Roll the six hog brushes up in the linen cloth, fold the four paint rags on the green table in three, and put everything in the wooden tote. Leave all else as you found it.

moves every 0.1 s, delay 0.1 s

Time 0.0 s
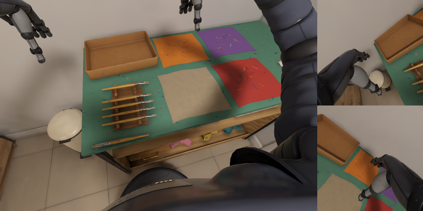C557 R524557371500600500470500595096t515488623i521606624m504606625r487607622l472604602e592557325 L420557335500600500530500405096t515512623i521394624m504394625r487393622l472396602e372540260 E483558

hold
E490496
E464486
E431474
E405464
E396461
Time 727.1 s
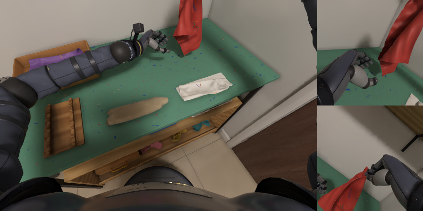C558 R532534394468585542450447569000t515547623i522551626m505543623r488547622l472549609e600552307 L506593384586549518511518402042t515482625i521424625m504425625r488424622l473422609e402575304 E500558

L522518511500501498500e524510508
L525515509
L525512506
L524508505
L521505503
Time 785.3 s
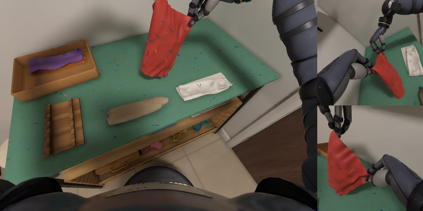C558 R526561374447585494439467572000t517539625i521552626m508549627r488547621l472548610e603569302 L496538358510599511429515431000t515454624i522445627m503455624r488454622l472451609e405524306 E500558

R504492503504505496500 L497503501502483498500
R503492504505505496500 L497502501503484499500
R502492504505505496500 L497503502503484499500
R503492504504506496500 L497503502503483499500e504490498
R503491504504506496500 L497503502503483499500
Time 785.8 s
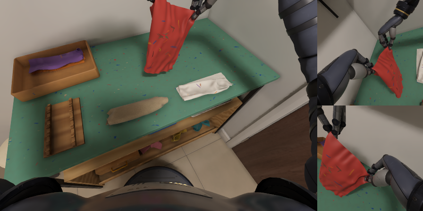C558 R528557377455589508445465576000t517539625i521552626m508549627r488547621l472548610e604566302 L494539359509598518457520412000t515453624i522445627m503455624r488454622l472451609e405520304 E500558

R502491503504505495500 L497503501503484499500
R502491504504505495500 L497503502503484500500
R501490504504505495500 L497503503504484500500
R501491503504505495500 L498504503504484500500
R502490503504504495500 L498503503504484500500e515491502
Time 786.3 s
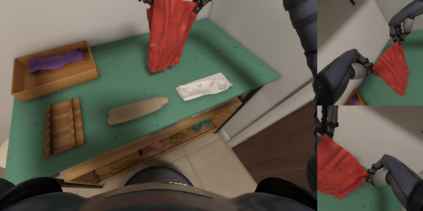C558 R529553379463591518449464578000t517539625i521552626m508549627r488547621l472548610e605561303 L492541361504597525484526405000t515453624i522445627m503455624r488454622l472451609e409516305 E500558

R502490504504504494500 L498503503504484500500
R501490504504505494500 L498503503504485501500
R501490503504505495500 L497503503504485501500
R501492503503504496500 L497503503503487501500
R501493502502503497500 L499502502503489500500
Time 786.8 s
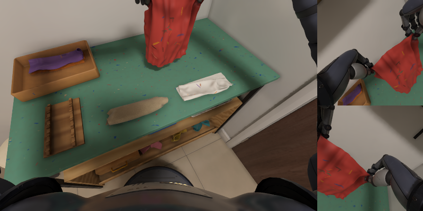C558 R531547382476593528453463580000t517539625i521552626m508549627r488547621l472548610e603556304 L490543363494594533515534407000t515453624i522445627m503455624r488454622l472451609e417513306 E500558

R501494502502502497500 L499501502503491500500
R500495501502502497500 L499501502502493500500
hold
hold
R500500500
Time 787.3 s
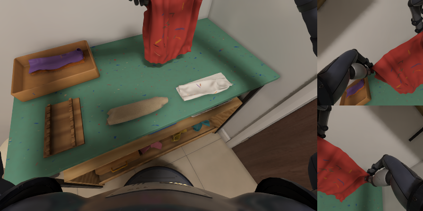C558 R531544383481593532454463581000t517539625i521552626m508549627r488547621l472548610e602553305 L489544364489593536528538412000t515453624i522445627m503455624r488454622l472451609e422512308 E500558

hold
hold
hold
hold
hold
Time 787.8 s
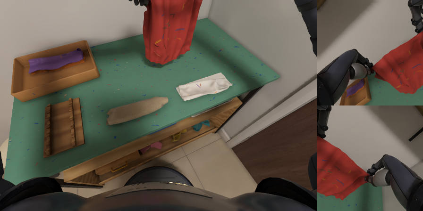C558 R531544383481593532454463581000t517539625i521552626m508549626r488547621l472548610e602554305 L489544364489593536528538412000t515453624i522445627m503455624r488454622l472451609e422512308 E500558

hold
hold
hold
hold
hold
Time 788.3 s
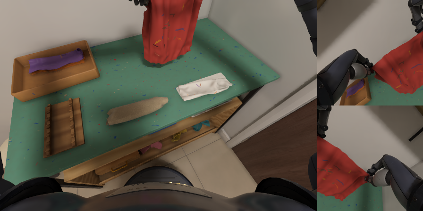C558 R531544383481593532454463581000t517539625i521552626m508549626r488547621l472548610e602554305 L489544364489593536528538412000t515453624i522445627m503455624r488454622l472451609e422512308 E500558

hold
hold
hold
hold
hold
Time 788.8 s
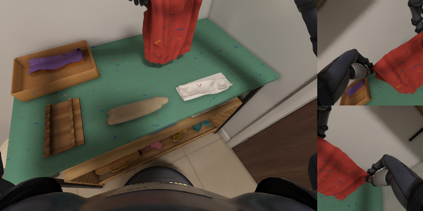C558 R531544383481593532454463581000t517539625i521552626m508549626r488547621l472548610e602554305 L489544364489593536528538412000t515453624i522445627m503455624r488454622l472451609e422512308 E500558

hold
hold
hold
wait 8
L499500500
R498499500500502500500 L496499502e497497497
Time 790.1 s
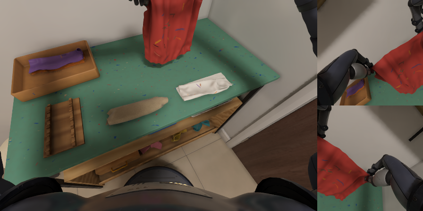C558 R531544383481593532454463581000t517539625i521552626m508549626r488547621l472548610e602554305 L489544364489593536528538412000t515453624i522445627m503455624r488454622l472451609e422512308 E500558

R496498500501505500500 L493498504500501500500
R495497499501507500500 L490497506501502501500
R494496499501508500500e496493503 L487497507501503500500
R494496500501509500500e496491503 L486497508501503500500
R494496500501509500500e495493504 L487497508501503500500
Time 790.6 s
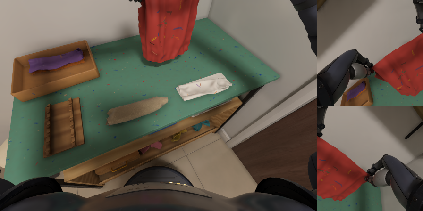C558 R529543383484592535462462584000t517539625i521552626m508549626r488547621l472548610e601552306 L485543367489592537525538411000t515453624i522445627m503455624r488454622l472451609e418512306 E500558

R494496500501508501500e493496505 L487497507501503500500
R494496499501508500500 L488496507501503500500
R495497499501508500500 L489497507
R496497500501506500500 L490497506501502500500
R497498500500505500500 L492497504
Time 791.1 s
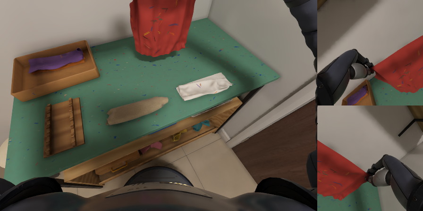C558 R526541383490592539478460589000t517539625i521552626m508549626r488547621l472548610e597549308 L478541371491592539520540411000t515453624i522445627m503455624r488454622l472451609e411513304 E500558

R498499500500504500500 L494498503501501500500
R499499500 L497499502
hold
hold
hold
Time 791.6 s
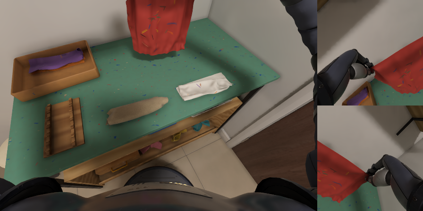C558 R525540383492591539481460590000t517539625i521552626m508549626r488547621l472548610e595548309 L475540373492591540519541411000t515453624i522445627m503455624r488454622l472451609e408514303 E500558

hold
hold
hold
hold
hold
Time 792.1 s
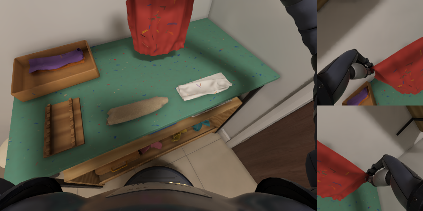C558 R525540383492591540481460590000t517539625i521552626m508549626r488547621l472548610e595548309 L475540373492591540519541411000t515453624i522445627m503455624r488454622l472451609e408514303 E500558

hold
hold
hold
B500500506
B500500518
B500500533
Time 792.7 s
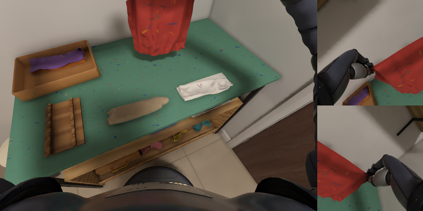C558 R526540383492591540481460590000t517539625i521552626m508549626r488547621l472548610e596548309 L475540373492591540519541411000t515453624i522445627m503455624r488454622l472451609e408514304 E500558

R497500500 L497500500 B500500545
R496500500 L496500500 B500500555
B500500564
L499500499 B500500570
R499499499 B500500572
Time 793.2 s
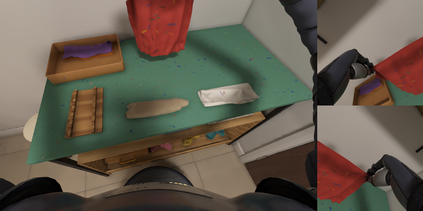C558 R525540383492592539481460590000t517539625i521552626m508549626r488547621l472548610e597548307 L475540373492591540519541411000t515453624i522445627m503455624r488454622l472451609e410514305 E500558

L499499499 B500500572
B500500570
B500500564
B500500556
R502499500 B500500546
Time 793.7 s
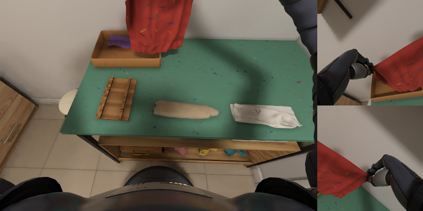C558 R525540383492592539481460590000t517540625i521552626m508549626r488547621l472548610e597548308 L475540373492591540519541411000t515453624i522445627m503455624r488454622l472451609e409514305 E500558

L502500500 B500500535
R502500500 B500500521
hold
R503500499 L502500500
hold
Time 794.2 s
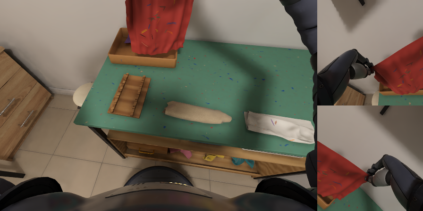C558 R525540383492592540481460590000t517540625i521552626m508549626r488547621l472548610e595548310 L475540373492591540519541411000t515453624i522445627m503455624r488454622l472451609e408514303 E500558

hold
R499500500
hold
hold
hold
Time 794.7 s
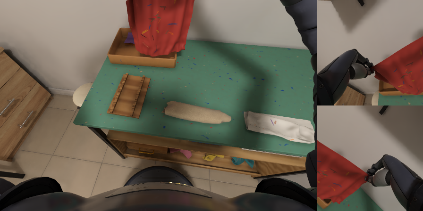C558 R525540383492591540481460590000t517540625i521552626m508549626r488547621l472548610e595548309 L475540373492591540519541411000t515453624i522445627m503455624r488454622l472451609e408514303 E500558

hold
R498500502500501500500 L498500504500502500500
R495500504501502499500 L495500509501504501500
R493500506501503499500 L493500513501505501500
R492500507501504499500 L492500515501506501500
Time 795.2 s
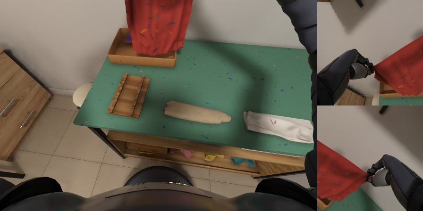C558 R524540384493591540483459590000t517540625i521552626m508549626r488547621l472548610e594548310 L474540376493591541515542410000t515453624i522445627m503455624r488454622l472451609e406515303 E500558

R492500508502504499500 L492500517501506501500
R492500508502504499500 L492500517501506501500
R492500509501504499500 L492500517502507501500
R493500510501504498500 L492500517502507501500
R492500510502503498500 L492500518501506501500
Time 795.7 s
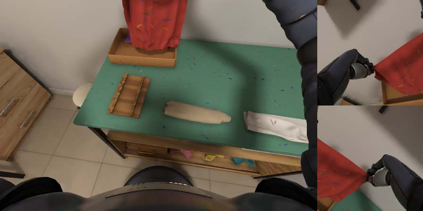C558 R520540389498590543489458590000t517540625i521552626m508549626r488547621l472548610e587546313 L470540384495590543504543410000t515453624i522445627m503455624r488454622l472451609e402519303 E500558

R493500510502503499500 L493500518501505501500e497503499
R494500511502504499500 L493500518502505501500e497502499
R494500511502503499500 L493500517502506501500
R493500511502503499500 L493501517502505501500
R493501512501503499500 L493501518502505501500
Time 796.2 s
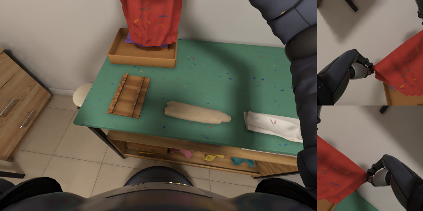C558 R516540395503589545494455589000t517540625i521552626m508549626r488547621l472548610e581545316 L466540395498589546492546411000t515453624i522445627m503455624r488454622l472451609e401522303 E500558

R494501513501503499500 L494500518502505501500
R494501512502502499500 L494500518502504501500
R494500512502502500500 L494501518502503501500
R495500513502502500500 L495500518502503500500
R495501514502502499500 L495500518501503500500
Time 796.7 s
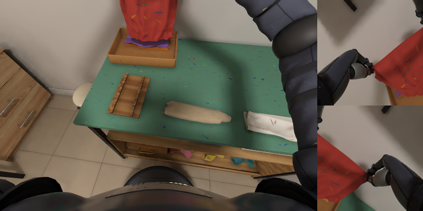C558 R513541403506588547497453588000t517540625i521552626m508549626r488547621l472548610e573544318 L462541406500587549484548414000t515453624i522445627m503455624r488454622l472451609e402525305 E500558

R495501514502502499500 L495501518502503500500
R495501514502501499500 L495501518502502500500
R496501514502500500500 L495501518502501500500e508502505
R496502514503500500500 L496502518e510502506
R497503515 L497502518502500501500e510503505
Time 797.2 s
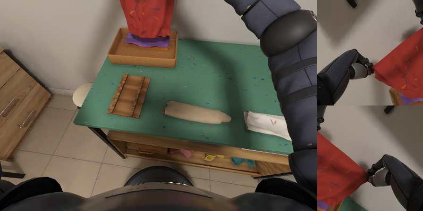C558 R510541411508586550499450587000t517540625i521552626m508549626r488547621l472548610e567543319 L460541416502586551481550416000t515453624i522445627m503455624r488454622l472451609e405527307 E500558

R496505516502500500500 L497505518502500500500e510503505
R497507516502500499500 L496508517502500500500e509505505
R497510515502500499500 L497509516502500500500e509509506
R498510514502500500500 L498510515502500500500e509509506
R499510513502500500500 L498510513502500500500
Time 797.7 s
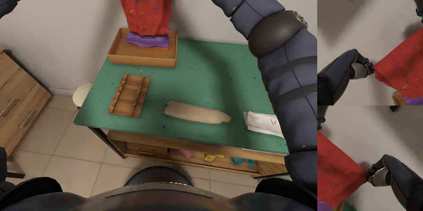C558 R509545419509584553498447585000t517540625i521552626m508549626r488547621l472548610e560544320 L458545425502585553481553417000t515453624i522445627m503455624r488454622l472451609e411530311 E500558

R499509512 L498510511502500500500
R499508510501500500500 L499508509
R499507508501500500500 L499506508501500499500
R500506507 L500505506
R500504505501500500500 L500503504501500500500
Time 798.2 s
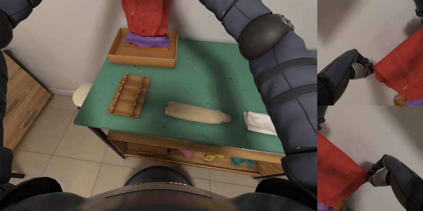C558 R508550425510583554498446584000t517539625i521552626m508549626r488547621l472548610e556546320 L458550431502583555481555418000t515453624i522445627m503455624r488454622l472451609e415534313 E500558

L499502502
R500500501
hold
hold
hold
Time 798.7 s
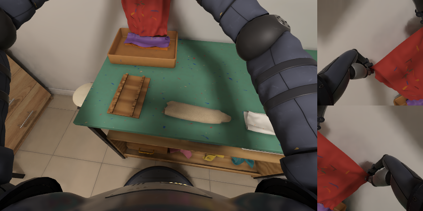C558 R508551427510583555498445583000t517539625i521552626m508549626r488547621l472548610e554546320 L457551432502583556481555419000t515453624i522445627m503455624r488454622l472451609e416535314 E500558

hold
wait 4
R501504500 L500503500
R501508500499500501500 L501508501499500500500
R500512499498500501500 L500512500498500500500
R500514498498500500500 L500514498498500500500
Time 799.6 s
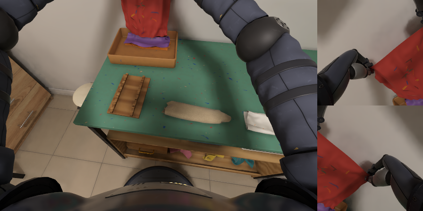C558 R508553427509584554498446584000t517539625i521552626m508549626r488547621l472548610e555547320 L457553432502584555481554418000t515453624i522445627m503455624r488454622l472451609e416536314 E500558

R499514494498500500500e507504500 L499513493498500500500
R498513490498500500500 L498512490498500500500
R499511488 L498511488
R499511487499500500500 L499511487498500500500
R499510487498500500500 L498511487
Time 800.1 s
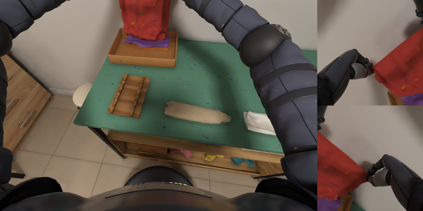C558 R507561422509585552498448585000t517540625i521552626m508549626r488547621l472548610e558551320 L457561428502585552481552417000t515453624i522445627m503455624r488454622l472451609e412538313 E500558

R499510487 L498510487
R498510487498500500500 L498510487498500500500
R498511487 L498509487e490498495
R499510487498500501500 L499510487498500501500
R499510487498500501500 L499510487498500501500
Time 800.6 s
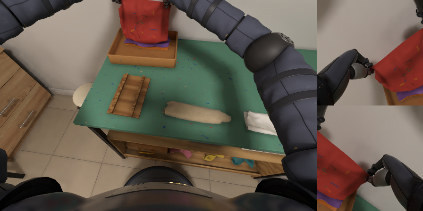C558 R506566416509586549499450587000t517540625i521552626m508549626r488547621l472548610e563555319 L456566421502587550481550415000t515453624i522445627m503455624r488454622l472451609e405539310 E500558

R499510487498500500500 L499510487497500500500
R498510487497500500500 L498510487
R498509488 L498509487498501500500
R499508489498500500500 L498508488498501500500
R499507490498500500500 L499507490498500500500
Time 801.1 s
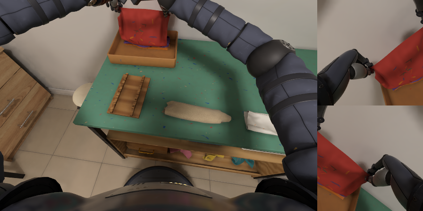C558 R505572408508588546499454589000t517540625i521552626m508549626r488547621l472548610e567559319 L455571413502589547480546413000t515453624i522445627m503455624r488454622l472451609e399540307 E500558

R499506491498500500500e504501499 L499506491498500500500
R499505492e503499500 L499505492
R499503494499500500500 L499504494499500500500
R500501496
L500500499
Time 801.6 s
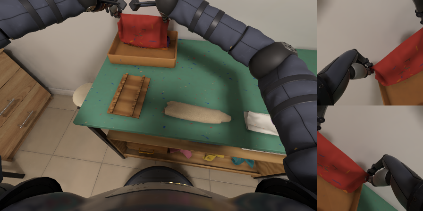C558 R505574404508590544499456590000t517540625i521552626m508549626r488547621l472548610e569560318 L455574409502590544480544412000t515453624i522445627m503455624r488454622l472451609e396541305 E500558

hold
R500500500
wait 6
R501501504 L500501504
R501503508 L501503508
R502505512 L502505511
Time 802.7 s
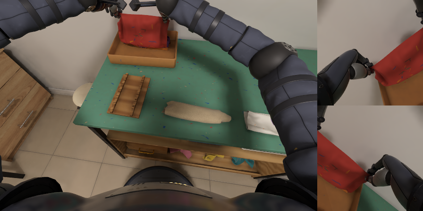C558 R505575404508590543499456590000t517540625i521552626m508549626r488547621l472548610e569560318 L455574410501590544480544412000t515453624i522445627m503455624r488454622l472451609e396541305 E500558

R502506514 L502506513
R502507514 L502507514
R502508514501500500500 L502508514501500500500
R502508514502500500500 L502508514502500500500
R501509513502500500500 L502509514502500500500
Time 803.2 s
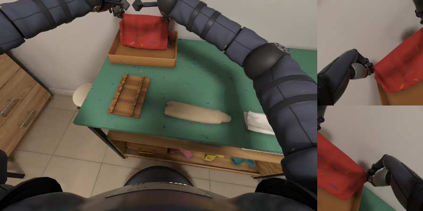C558 R506578412508590544499456590000t517540625i521552626m508549626r488547621l472548610e565561319 L456578417502590544480544412000t515453624i522445627m503455624r488454622l472451609e402544309 E500558

R502509513503500500500 L501509514502500500500
R502509513503500500500 L501509513503500500500e510505505
R502509513503500500500 L501509513503500500500
R502509513 L502509513502500500500
R502510513502500499500 L502510513502500500500
